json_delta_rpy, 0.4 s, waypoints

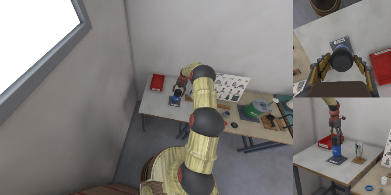R 740 -132 953, 0 0 -100, 50 87 0, 82. Camera 53 189 1903, 55 0 -84, 0 -100 0

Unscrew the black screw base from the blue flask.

{"arm": {"position": {"x": 0.7, "y": 0.4, "z": -1.5}, "rotation": {"roll": -0.4, "pitch": -0.1, "yaw": -51.9}}}
